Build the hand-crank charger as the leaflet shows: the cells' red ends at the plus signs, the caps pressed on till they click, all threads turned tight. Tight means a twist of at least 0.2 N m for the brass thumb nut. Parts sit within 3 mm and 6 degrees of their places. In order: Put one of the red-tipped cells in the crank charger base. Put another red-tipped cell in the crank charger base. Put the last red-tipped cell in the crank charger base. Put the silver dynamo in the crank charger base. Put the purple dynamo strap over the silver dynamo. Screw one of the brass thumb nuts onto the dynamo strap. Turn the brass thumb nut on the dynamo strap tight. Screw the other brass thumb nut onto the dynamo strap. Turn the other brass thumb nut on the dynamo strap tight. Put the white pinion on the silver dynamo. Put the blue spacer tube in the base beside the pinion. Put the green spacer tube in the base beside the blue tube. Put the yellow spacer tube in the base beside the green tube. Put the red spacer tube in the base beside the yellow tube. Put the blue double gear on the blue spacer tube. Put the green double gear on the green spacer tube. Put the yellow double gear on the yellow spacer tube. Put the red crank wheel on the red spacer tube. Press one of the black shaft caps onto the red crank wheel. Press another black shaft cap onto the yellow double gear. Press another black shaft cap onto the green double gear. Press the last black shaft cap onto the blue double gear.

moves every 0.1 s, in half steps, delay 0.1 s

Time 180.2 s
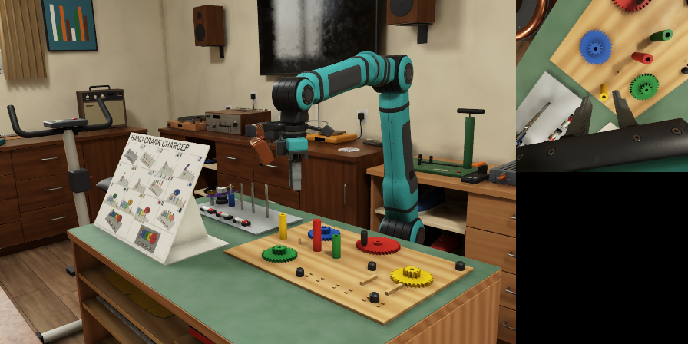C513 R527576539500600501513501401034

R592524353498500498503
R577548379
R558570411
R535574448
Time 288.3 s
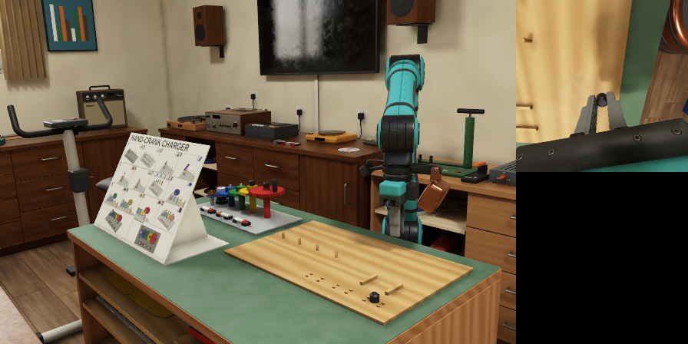C513 R575596522501600499555500584017

R378450628
R377450626
R377452626
R377450626
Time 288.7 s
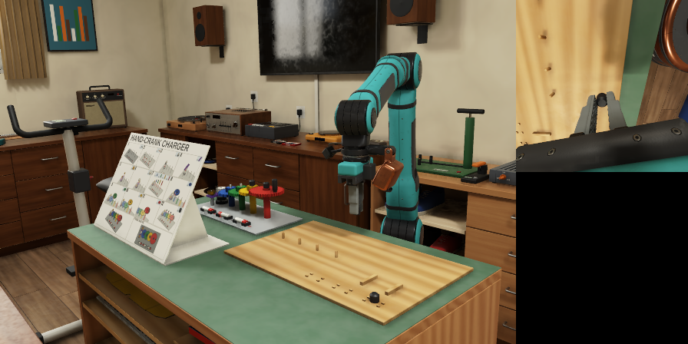C513 R555589542501600499555501584017

R377452626
R378450628
R378452628
R377452626
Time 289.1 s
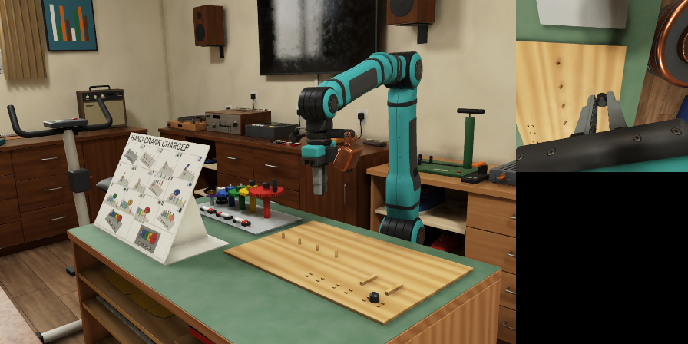C513 R535581562501600499555501584017

R377454626
R377460626
R376480629
R376498629
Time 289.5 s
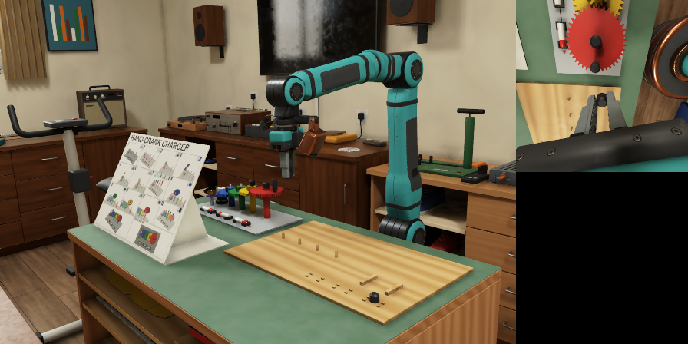C513 R515574582501600499555501584017

R375514627
R378524625
R390532613
R406538594
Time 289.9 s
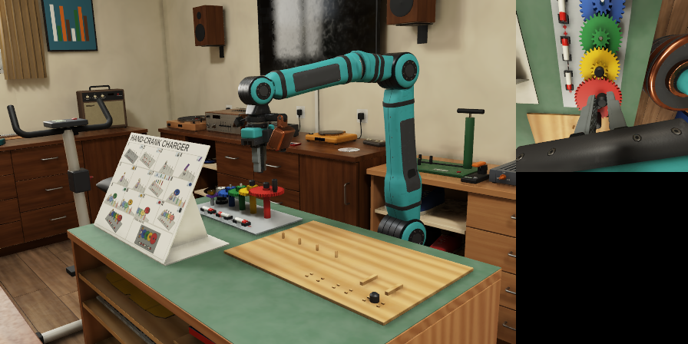C513 R495577603501600499555501584017

R436540566
R461538540
R483526518
hold
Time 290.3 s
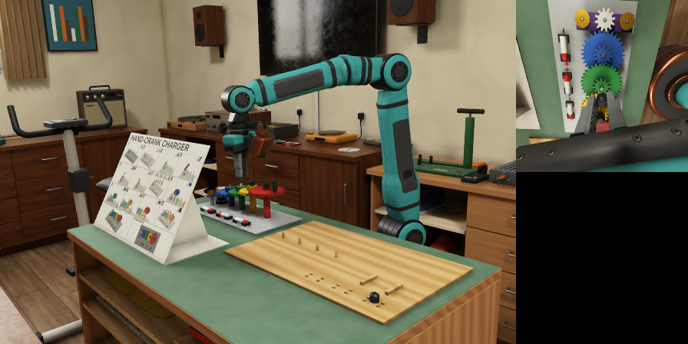C513 R484583613501600499555500584017

hold
hold
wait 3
R503500498
hold
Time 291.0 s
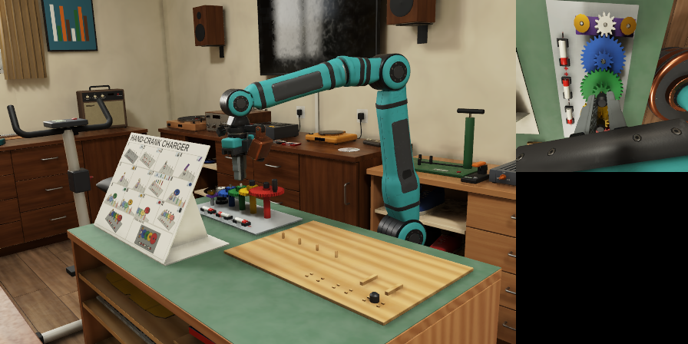C513 R484585614500600499555500584017

hold
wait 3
R503498498
R503502498
R504506499
